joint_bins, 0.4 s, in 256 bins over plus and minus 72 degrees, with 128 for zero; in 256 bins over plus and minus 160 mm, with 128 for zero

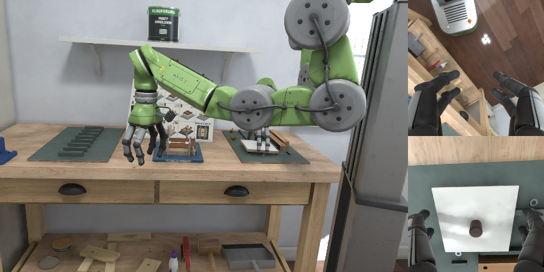R joints 65 -35 72 66 49 -129 50, 239 -496 914, 5 3 -100, 38 -93 -1, 126, tips 18 -88 138, 18 88 138, -18 88 138, -18 -88 137. L joints -10 -21 89 43 57 -144 -38, 482 126 1024, 0 -1 -100, 25 97 -1, 60, tips 18 38 147, 18 -38 147, -18 -38 146, -18 38 146. Torso joints 799. Base. Camera 107 893 1323, 26 -93 -27, -96 -28 6

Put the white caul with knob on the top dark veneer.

128 128 128 128 128 129 128 255 128 131 130 128 125 130 128 125 130 128 130 130 128 128 128 128 128 128 128 121 128 128 128 128 128 128 128 128 128 128 128 128 128 128 128 128
